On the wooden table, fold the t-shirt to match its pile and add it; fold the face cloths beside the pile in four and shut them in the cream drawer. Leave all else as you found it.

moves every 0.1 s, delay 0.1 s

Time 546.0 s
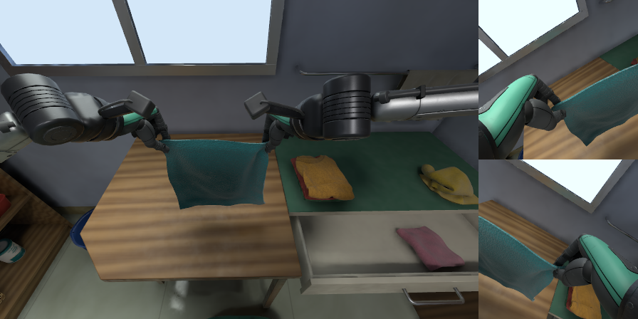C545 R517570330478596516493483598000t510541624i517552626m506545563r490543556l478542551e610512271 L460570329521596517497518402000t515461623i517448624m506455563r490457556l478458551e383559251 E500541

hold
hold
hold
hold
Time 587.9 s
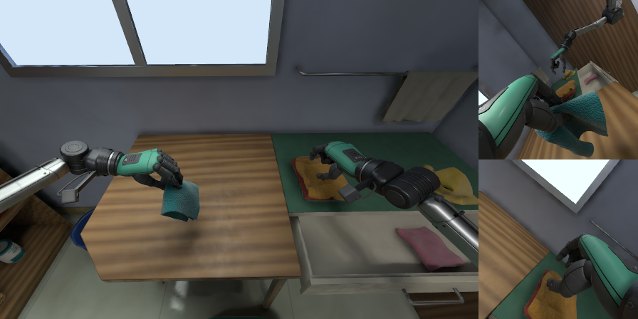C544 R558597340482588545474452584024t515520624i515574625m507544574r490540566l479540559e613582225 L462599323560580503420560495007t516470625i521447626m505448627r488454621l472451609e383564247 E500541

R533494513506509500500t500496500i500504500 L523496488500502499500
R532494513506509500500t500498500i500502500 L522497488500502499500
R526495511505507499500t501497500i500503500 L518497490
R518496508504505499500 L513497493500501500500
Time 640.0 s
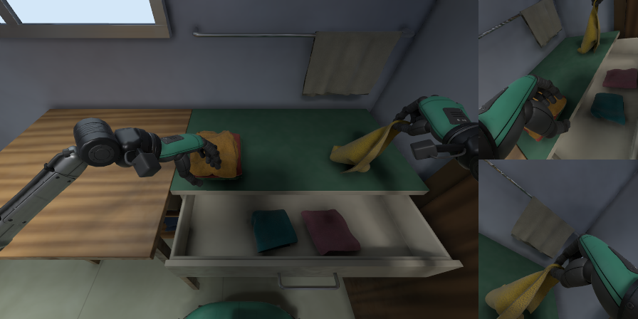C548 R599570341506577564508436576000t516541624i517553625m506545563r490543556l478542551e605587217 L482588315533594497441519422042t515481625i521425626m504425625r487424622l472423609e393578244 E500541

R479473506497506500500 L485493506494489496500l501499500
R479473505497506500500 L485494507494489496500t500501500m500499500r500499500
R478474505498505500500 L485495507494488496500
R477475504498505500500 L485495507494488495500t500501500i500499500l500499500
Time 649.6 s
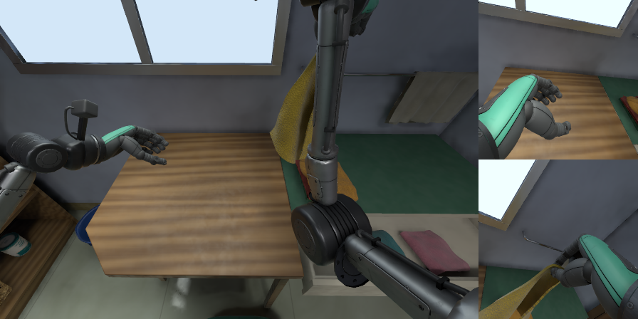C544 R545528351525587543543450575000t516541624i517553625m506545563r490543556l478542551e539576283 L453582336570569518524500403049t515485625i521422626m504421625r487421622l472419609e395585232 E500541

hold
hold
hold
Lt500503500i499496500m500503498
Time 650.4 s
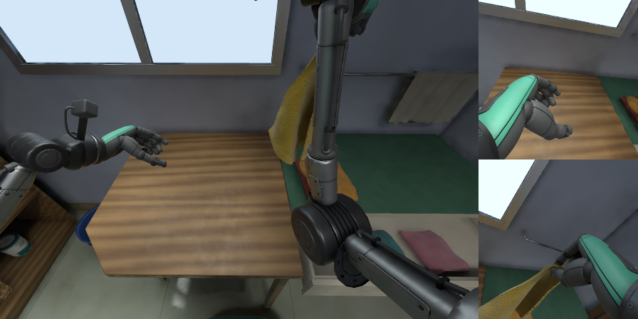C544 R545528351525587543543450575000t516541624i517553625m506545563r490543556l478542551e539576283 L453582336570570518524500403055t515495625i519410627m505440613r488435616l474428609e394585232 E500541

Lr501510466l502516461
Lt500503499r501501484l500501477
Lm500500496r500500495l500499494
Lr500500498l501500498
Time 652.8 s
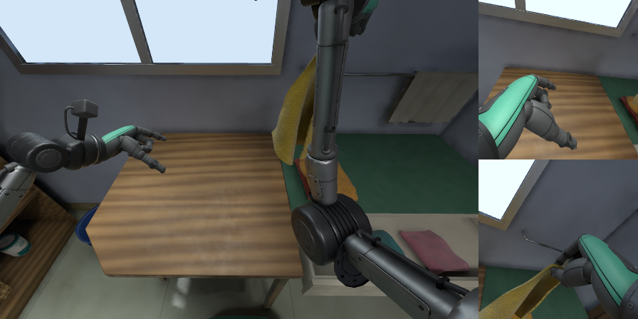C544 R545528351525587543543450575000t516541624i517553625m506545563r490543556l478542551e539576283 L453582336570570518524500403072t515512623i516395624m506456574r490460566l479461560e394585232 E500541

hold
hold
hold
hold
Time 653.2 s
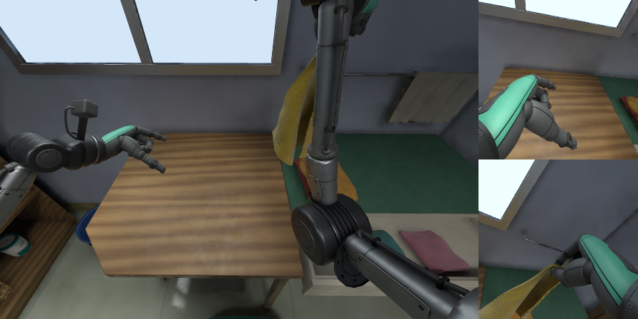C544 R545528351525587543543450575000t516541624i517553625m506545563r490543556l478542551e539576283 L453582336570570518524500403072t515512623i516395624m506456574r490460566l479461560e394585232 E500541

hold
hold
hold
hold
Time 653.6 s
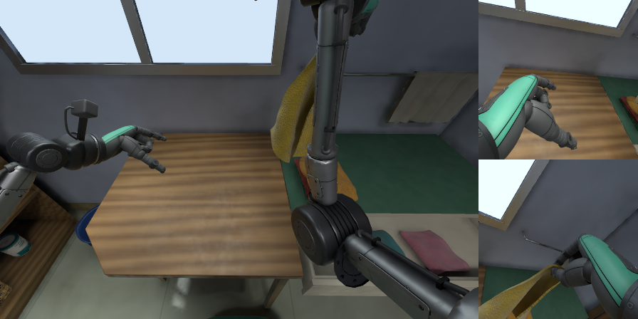C544 R545528351525587543543450575000t516541624i517553625m506545563r490543556l478542551e539576283 L453582336570570518524500403072t515512623i516395624m506456574r490460566l479461560e394585232 E500541

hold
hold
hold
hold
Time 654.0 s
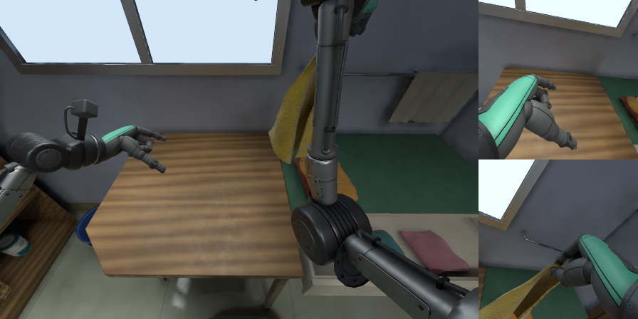C544 R545528351525587543543450575000t516541624i517553625m506545563r490543556l478542551e539576283 L453582336570570518524500403072t515512623i516395624m506456574r490460566l479461560e394585232 E500541

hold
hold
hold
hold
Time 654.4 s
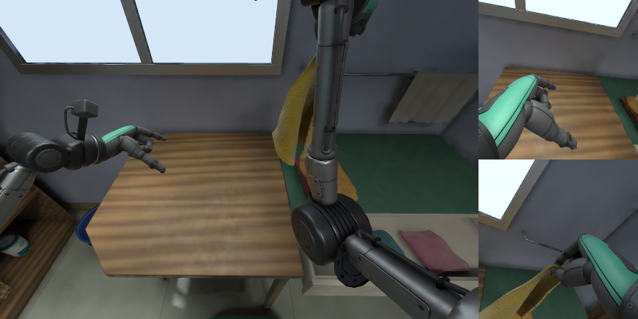C544 R545528351525587543543450575000t516541624i517553625m506545563r490543556l478542551e539576283 L453582336570570518524500403072t515512623i516395624m506456574r490460566l479461560e394585232 E500541

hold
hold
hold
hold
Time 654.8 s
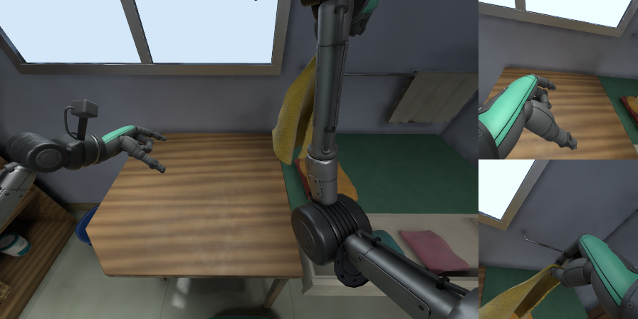C544 R545528351525587543543450575000t516541624i517553625m506545563r490543556l478542551e539576283 L453582336570570518524500403072t515512623i516395624m506456574r490460566l479461560e394585232 E500541

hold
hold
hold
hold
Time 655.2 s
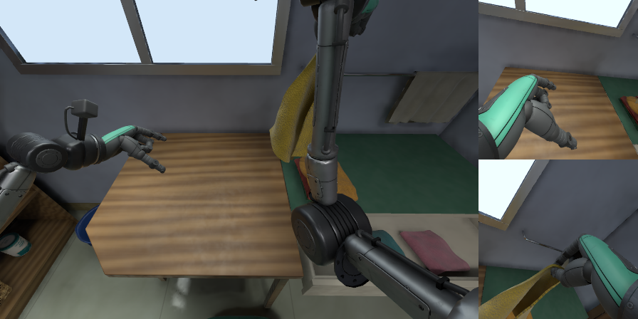C544 R545528351525587543543450575000t516541624i517553625m506545563r490543556l478542551e539576283 L453582336570570518524500403072t515512623i516395624m506456574r490460566l479461560e394585232 E500541

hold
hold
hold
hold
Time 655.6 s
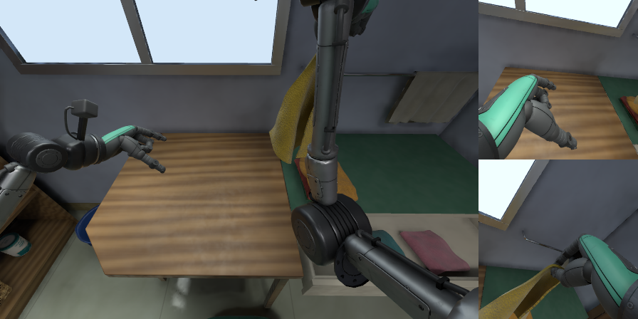C544 R545528351525587543543450575000t516541624i517553625m506545563r490543556l478542551e539576283 L453582336570570518524500403072t515512623i516395624m506456574r490460566l479461560e394585232 E500541

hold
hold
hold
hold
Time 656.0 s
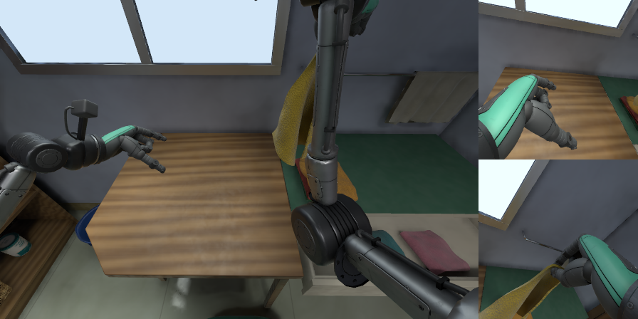C544 R545528351525587543543450575000t516541624i517553625m506545563r490543556l478542551e539576283 L453582336570570518524500403072t515512623i516395624m506456574r490460566l479461560e394585232 E500541

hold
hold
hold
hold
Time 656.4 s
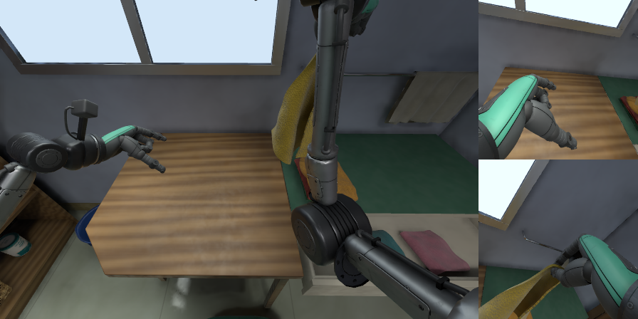C544 R545528351525587543543450575000t516541624i517553625m506545563r490543556l478542551e539576283 L453582336570570518524500403072t515512623i516395624m506456574r490460566l479461560e394585232 E500541

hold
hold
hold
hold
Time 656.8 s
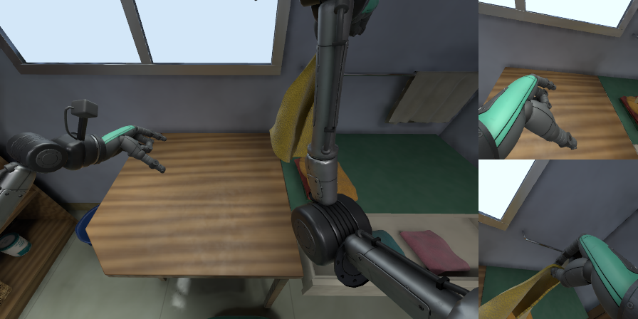C544 R545528351525587543543450575000t516541624i517553625m506545563r490543556l478542551e539576283 L453582336570570518524500403072t515512623i516395624m506456574r490460566l479461560e394585232 E500541

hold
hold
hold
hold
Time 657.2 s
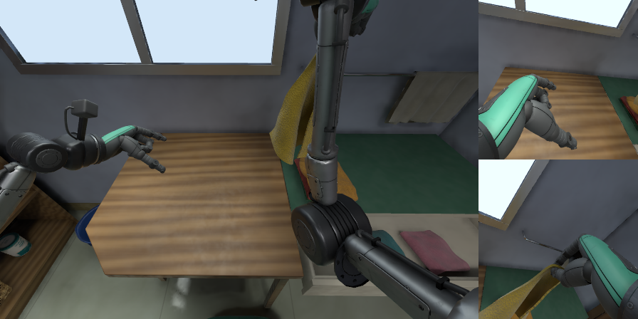C544 R545528351525587543543450575000t516541624i517553625m506545563r490543556l478542551e539576283 L453582336570570518524500403072t515512623i516395624m506456574r490460566l479461560e394585232 E500541

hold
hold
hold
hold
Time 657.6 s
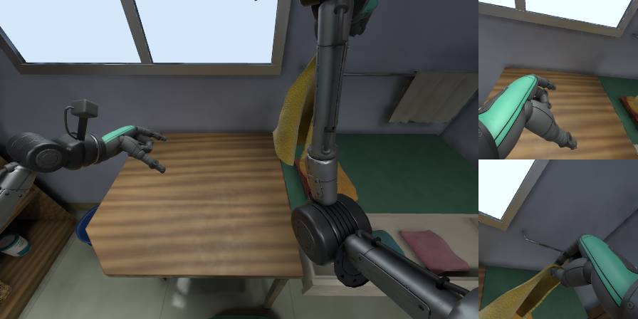C544 R545528351525587543543450575000t516541624i517553625m506545563r490543556l478542551e539576283 L453582336570570518524500403072t515512623i516395624m506456574r490460566l479461560e394585232 E500541

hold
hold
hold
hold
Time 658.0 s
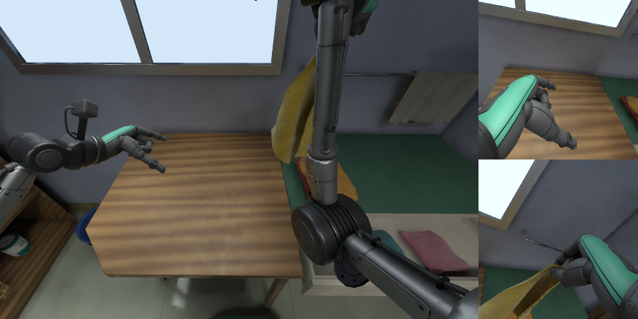C544 R545528351525587543543450575000t516541624i517553625m506545563r490543556l478542551e539576283 L453582336570570518524500403072t515512623i516395624m506456574r490460566l479461560e394585232 E500541

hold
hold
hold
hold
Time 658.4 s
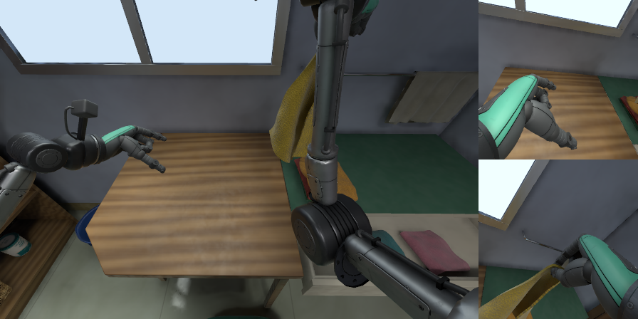C544 R545528351525587543543450575000t516541624i517553625m506545563r490543556l478542551e539576283 L453582336570570518524500403072t515512623i516395624m506456574r490460566l479461560e394585232 E500541

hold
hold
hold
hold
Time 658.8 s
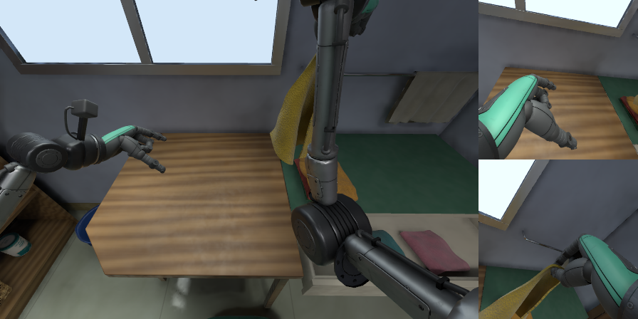C544 R545528351525587543543450575000t516541624i517553625m506545563r490543556l478542551e539576283 L453582336570570518524500403072t515512623i516395624m506456574r490460566l479461560e394585232 E500541

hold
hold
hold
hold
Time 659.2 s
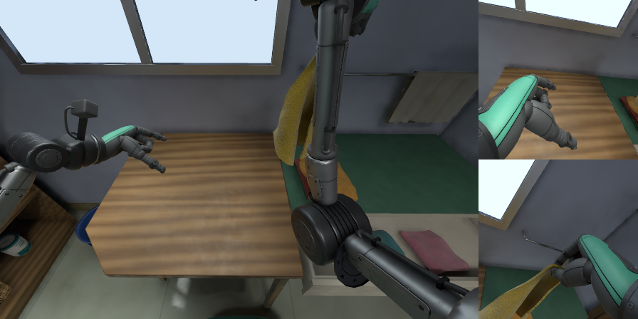C544 R545528351525587543543450575000t516541624i517553625m506545563r490543556l478542551e539576283 L453582336570570518524500403072t515512623i516395624m506456574r490460566l479461560e394585232 E500541

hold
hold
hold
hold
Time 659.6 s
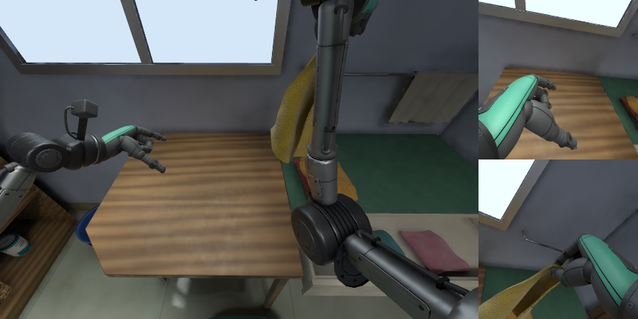C544 R545528351525587543543450575000t516541624i517553625m506545563r490543556l478542551e539576283 L453582336570570518524500403072t515512623i516395624m506456574r490460566l479461560e394585232 E500541

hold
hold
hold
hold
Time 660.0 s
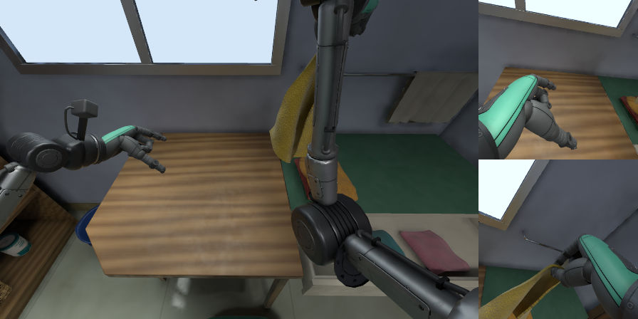C544 R545528351525587543543450575000t516541624i517553625m506545563r490543556l478542551e539576283 L453582336570570518524500403072t515512623i516395624m506456574r490460566l479461560e394585232 E500541

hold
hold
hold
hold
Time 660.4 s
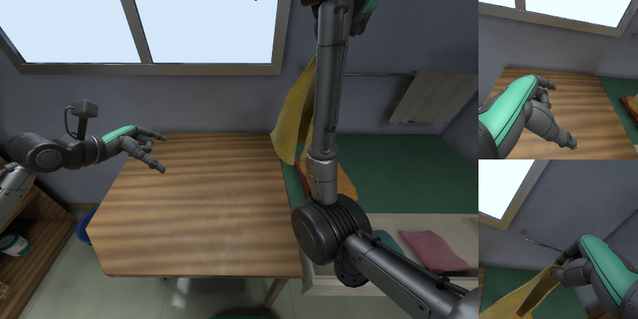C544 R545528351525587543543450575000t516541624i517553625m506545563r490543556l478542551e539576283 L453582336570570518524500403072t515512623i516395624m506456574r490460566l479461560e394585232 E500541

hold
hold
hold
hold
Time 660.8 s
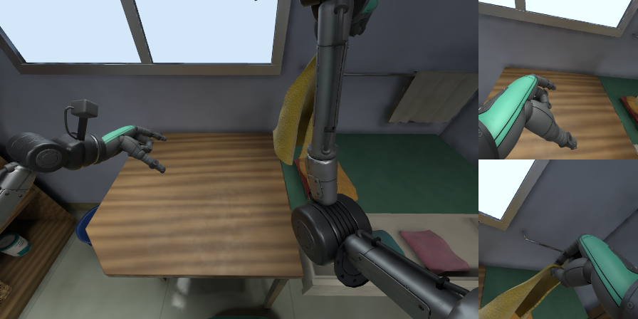C544 R545528351525587543543450575000t516541624i517553625m506545563r490543556l478542551e539576283 L453582336570570518524500403072t515512623i516395624m506456574r490460566l479461560e394585232 E500541

R497500500500497500500e503501501 L502500499500500499500t500499501i499501501
R494500501500493500500e507501501 L504500499t500497501i499503501
R492499502500489500500e511501502 L506499499501500498500
R491499502500487500500e514501503 L507498499501500497500t500498500i500501500
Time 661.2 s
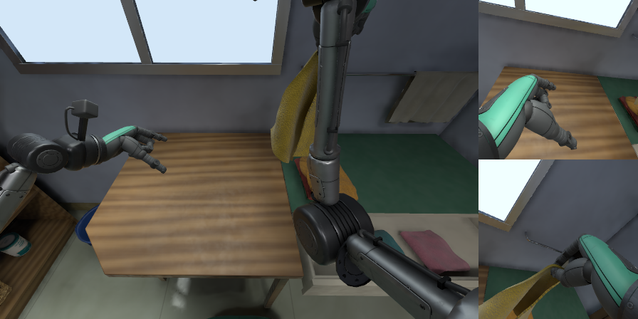C545 R544528351523587544539450577000t516541624i517553625m506545563r490543556l478542551e540576283 L453582336570569517524500403071t515511623i515396624m506456574r490460566l479461560e395585232 E500541

R491501502500486501500e515501503 L508500498500500497500t500497501i500499500
R490501503499486501500e515501503 L508500498500500497500t500492502i500505501m500500499r500500499l500499499
R490500503499486500500e516500503 L507500499501500498500t500497501i500499500m500501500r500499500l500499500
R490500502500486500500e516500502 L507500499501500498500t500497500i500502500r500499500
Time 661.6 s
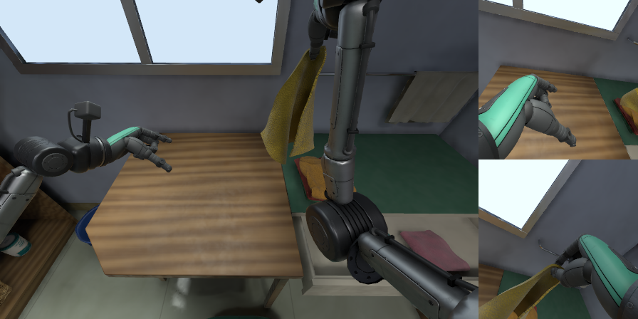C545 R539528353514587547523451584000t515541624i517553625m506545563r490543556l478542551e546576284 L457581335573566518524500403063t515506625i515401626m506456574r490460566l479461560e396587232 E500541

R490501502500486501500e516501501 L507499498501500497500t500499499i500502499m500500501r500500501
R491501502500486501500e517500501 L507499498501500497500
R491501503500486501500e517499501 L507500499500500497500t500497499i500503499
R490501503500486501500e517499501 L507500500500500497500t500496500i500504500
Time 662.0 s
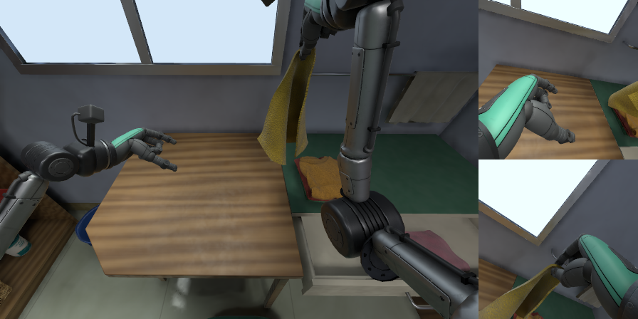C544 R535529354504587549506451587000t515542624i517553625m506545563r490543556l478542551e554576285 L460581335576563519524500403057t515503625i515405626m506457575r490460566l479461560e398589231 E500541

R490501503500486501500e517499501 L507500500501500497500t500495500
R491501502500486500500e517498501 L507500499501500498500t500491501i500510501m500500498r500500498l500500499
R491501502500486500500e517498501 L507499499501500498500t500498500i500502500m500500499r500500499l500501500
R491501502500486501500e518497500 L507499499501500498500t500495500i500505500l500500499
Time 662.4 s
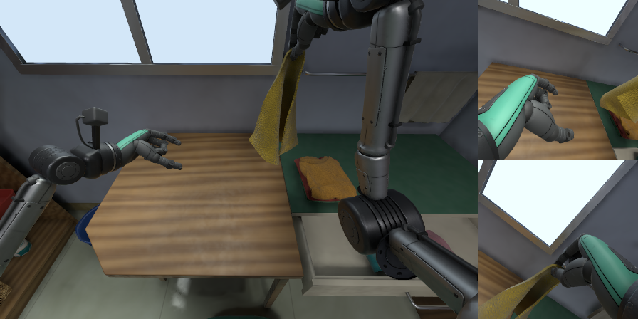C545 R530529355493587548488451586000t515542624i517553625m506545563r490543556l478542551e561576286 L463581335578559519524500403049t515497625i515410626m506456574r490460566l479461560e400590230 E500541

R491502503500486501500e518497500 L507499499500500498500t501486499i501512499m500500498r500500498l500500498
R491502503500486500500e518496499 L507499499500500498500t500501500i500499500m500500501r500500501l501500500
R491503503500486500500e517496499 L506500500501500498500t500502500i500496500r500500501l500500501
R491502502500486501500e516495499 L506500500501500498500t500504500i500496500
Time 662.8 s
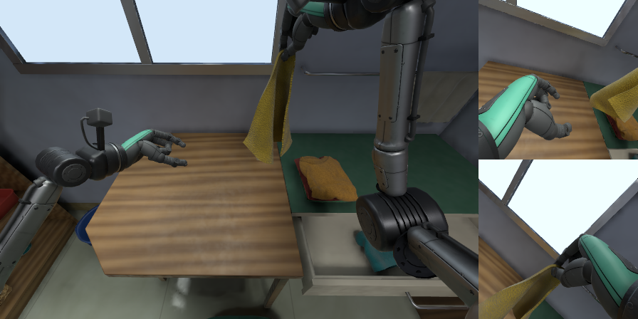C545 R525530356484588545470452582000t515542624i517552625m506545563r490543556l478542551e569574286 L466581334580557520524500403034t515487625i516420626m506456573r490460565l479461558e401592231 E500541

R491503503500486501500e509497500 L507500499500500497500t500501500i500499500
R491502503500486500500 L507499499t500499500i500501500
R491503503500486500500 L506500500501499498500t500497500i500503500m500500499
R491503503500487501500 L506500500501499498500t500490499i500510499m500500498r500500498l501500498
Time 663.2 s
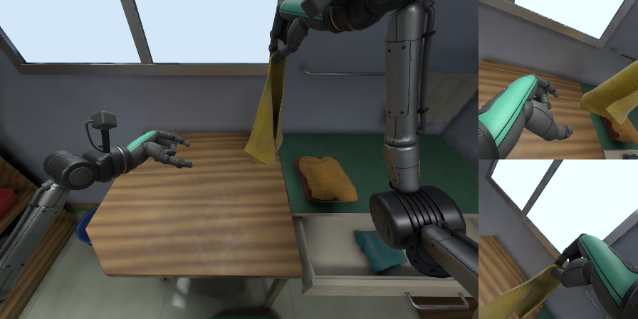C544 R521532357475588541453452574000t515542624i517552625m506545563r490543556l478542551e573572286 L469581334582554520524500403042t515492625i515414626m506456574r490460566l478461560e403593231 E500541

R491503503500487501500 L507500499500500498500t500501500i499500500m501500500r499500500l501500500
R491503502500486500500 L507499499501500498500t500491499i500509499m500500499r500500498l501500499
R491503502500486500500 L506499500501500497500t500502500i500497500m500500501r500500501l500500501
R491503503501486501500 L506500500t500499500i500499500
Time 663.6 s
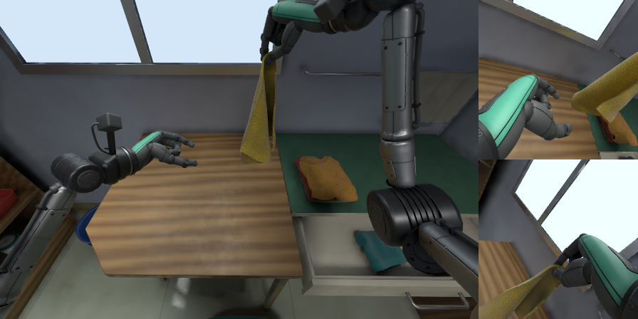C544 R517533358467588535439452563000t514542624i517552625m506545563r490543556l478542551e572572287 L472581334583551522525500403035t515488624i515419625m506456574r490460565l479461559e405595230 E500541

R491504503501486501500e502494503 L506500500500500498500t500503500i500496500
R491504503500486500500e507491504 L507499499501499498500t500501500i500501500
R492504502500487500500e503491505 L507499499501499498500t500499500i500501500
R492504502500487500500 L506500499500500498500t500499500
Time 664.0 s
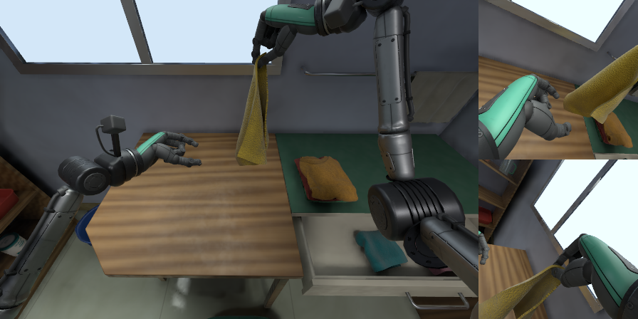C545 R512535359460587527428452549000t514542623i517552625m506545563r490543556l478542551e572569288 L475580334585548522525500403035t515487624i515419625m506456574r490460566l479461560e408596230 E500541

R493503502500489500500 L505499500500500498500i500501500
R494502502500492500500 L503500500
R497501500 L501500500501500499500
hold
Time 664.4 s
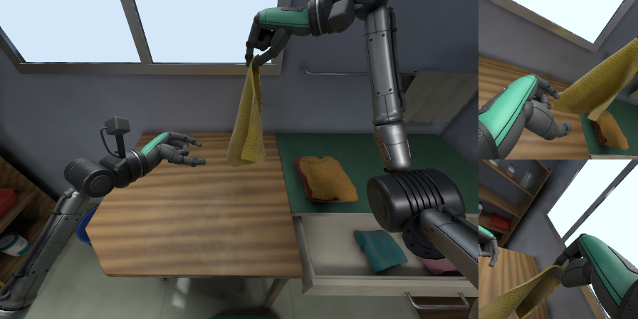C545 R510536360456588521421452538000t514542623i517552625m506545563r490543556l478542551e570566290 L477580334586546523526500403033t515486624i515420625m506456574r490460566l479461560e409597230 E500541

L501499499500500500500
hold
L500500500
hold
